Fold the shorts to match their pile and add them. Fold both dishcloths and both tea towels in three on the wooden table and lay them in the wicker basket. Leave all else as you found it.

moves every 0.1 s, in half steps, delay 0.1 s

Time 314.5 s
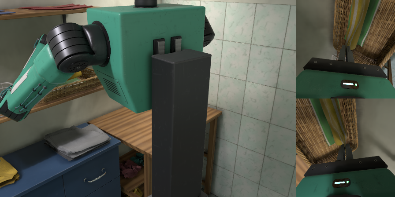C523 R400614641455579543443438554004e505607590 L358613596455579543558562446004e375608488

R503496497
hold
hold
hold
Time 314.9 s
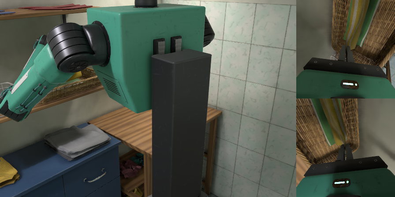C523 R400614641455579542443438554004e505607590 L358613595455579543557562446004e375608488

hold
hold
hold
hold
R507506498497500497500 L507506498497500497500
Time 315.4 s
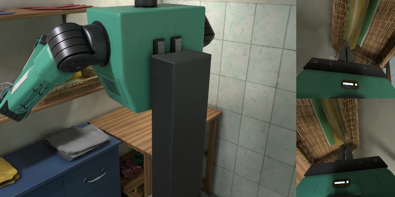C523 R400614641455579542443438554004e505607590 L358613596455579543557562446004e375608488

R508514496495500496500 L510514498495500496500
R509516495495500496500 L510516498494500495500
R511516493494500495500 L511516496494500495500
R512514492494500495500e492502494 L512514492494500495500
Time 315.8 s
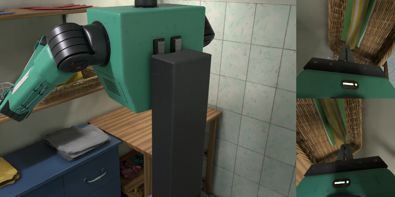C523 R401617640458582539441443556004e505607590 L360617595458582539559557444004e376609488

R512512489495500493500 L512514489495500493500
R513512487495500493500 L513512487495500493500
R514512486493500492500 L514512486493500492500
R516512487493500492500 L516512487492500494500
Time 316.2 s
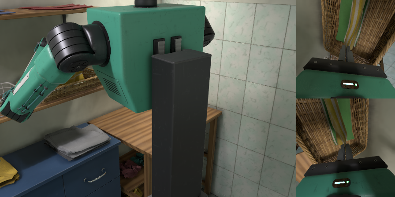C523 R404620638462585536438448559004e505608589 L362620593462585536562552441004e377610488

R514512489493500492500 L514512489492500494500
R514512489492500494500 L514512489493500492500
R513512487491500492500 L513512487492500491500
R513514487492500491500 L513512487492500491500
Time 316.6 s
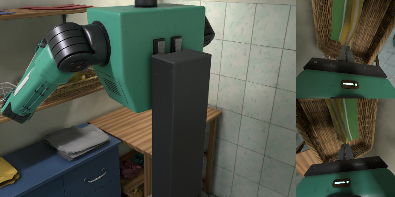C523 R406624636467589531435455562004e505609589 L365624591467589531565545438004e378610488

R512514489492500491500 L512512489492500491500
R513514487492500491500 L512514489492500491500
R512512489492500491500 L512514489492500491500
L508508493
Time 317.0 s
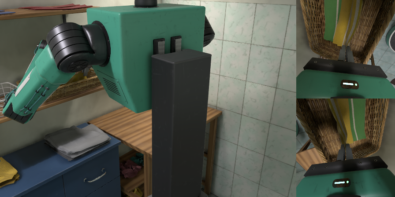C523 R408627633473593525433464564004e504608588 L367627588473593525568536436004e379611489

R504500498
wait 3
R503498497 L503498497
hold
L503498497
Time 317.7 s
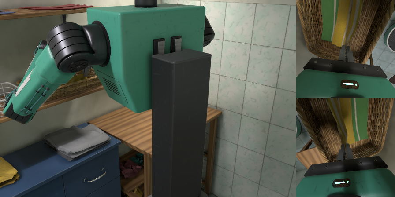C523 R409627633474593525432464564004e504608588 L367628588474593525568536436004e379611489

hold
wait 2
R508502493495500496500 L508502493495500496500
R513508490490500490500 L513506490490500490500
R514510489489500488500 L514510489489500488500
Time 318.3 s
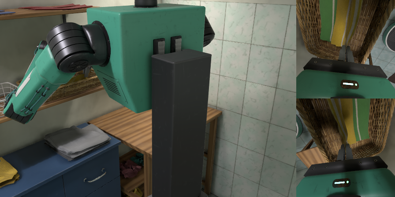C523 R410629632477595521431469566004e504608588 L369628587477595521569531435004e380611489

R513510487489500488500 L513512490490500490500
R513512487490500490500 L512512489490500490500
R514512486492500488500 L513512487489500488500
R514514486490500487500 L513512487489500488500
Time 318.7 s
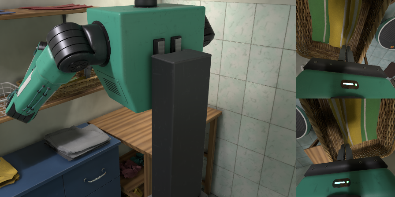C523 R412632630485598514429480568004e502607588 L371632585485598513571520433004e381611491

R513514487489500488500 L510512490490500487500
R512514489489500488500 L510514490490500487500
R513514490489500488500 L510514490490500490500
L508508493494500495500
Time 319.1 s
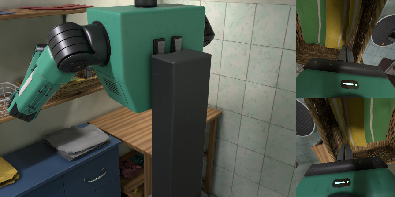C523 R415635627494600505428492569004e500606588 L373635583494600506573509432004e382611492

R505502497
hold
hold
hold
R501498498500500500510 L501500498498500499510
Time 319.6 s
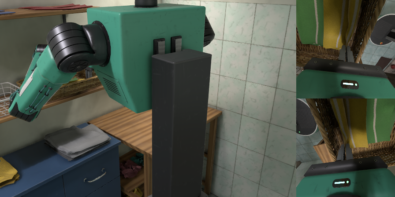C523 R415635627495600505428493569005e500606588 L373635583495600505573507432004e382611493

R501498498498500499506 L501498498498500499507
R503496500
R503494500498498499505 L501494498498502499505
R501492498 L503494497
